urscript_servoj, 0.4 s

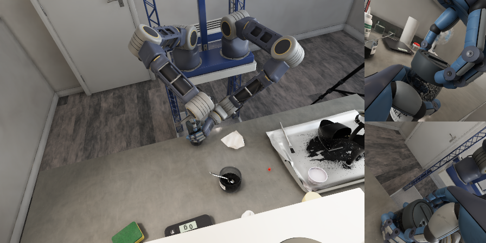R joints 39 61 58 88 140 -97 23, 638 -205 131, 0 0 -100, -99 -11 0, 53, tips 13 5 105, 18 71 105, 3 71 105, -11 66 102. L joints 18 83 50 114 -45 -43 42, 633 -226 73, -16 -96 -21, -99 17 0, 32, tips 13 -20 103, 17 -72 107, 3 -56 106, -10 -63 101. Torso joints 657. Camera 1288 -267 853, -68 2 -73, 19 97 -15
servoj([0.6727, 1.0648, 1.0065, 1.5284, 2.4406, -1.6973, 0.4063]) # right
rq_move(86) # right
set_thumb([0.013, 0.005, 0.105]) # right
set_index([0.018, 0.071, 0.105]) # right
set_middle([0.003, 0.071, 0.105]) # right
set_ring([-0.011, 0.066, 0.102]) # right
servoj([0.3207, 1.4471, 0.8740, 1.9878, -0.7896, -0.7517, 0.7378]) # left
rq_move(155) # left
set_thumb([0.013, -0.020, 0.103]) # left
set_index([0.017, -0.072, 0.107]) # left
set_middle([0.003, -0.056, 0.106]) # left
set_ring([-0.010, -0.063, 0.101]) # left
set_torso([0.657])

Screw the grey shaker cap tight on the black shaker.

servoj([0.7422, 1.0671, 0.9877, 1.5009, 2.6350, -1.5896, 0.6995]) # right
rq_move(136) # right
set_thumb([0.018, 0.044, 0.095]) # right
set_index([0.017, 0.049, 0.102]) # right
set_middle([0.003, 0.058, 0.103]) # right
set_ring([-0.010, 0.062, 0.101]) # right
servoj([0.3203, 1.4471, 0.8725, 1.9874, -0.7871, -0.7506, 0.7367]) # left
rq_move(203) # left
set_thumb([0.014, -0.046, 0.096]) # left
set_index([0.017, -0.065, 0.107]) # left
set_middle([0.004, -0.043, 0.101]) # left
set_ring([-0.010, -0.057, 0.100]) # left
